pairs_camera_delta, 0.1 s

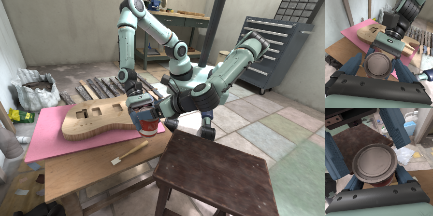R -56 63 609, 42 88 -21, -80 25 -55, 78. L -48 7 572, -75 16 64, 54 -41 73, 94. Camera 546, 11 -83 -55

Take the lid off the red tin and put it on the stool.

R: position x=+0 y=-1 z=+0 rotation rx=-0.1 ry=+0.0 rz=-0.1 grip=-10 | L: position x=+0 y=+1 z=+1 grip=-40
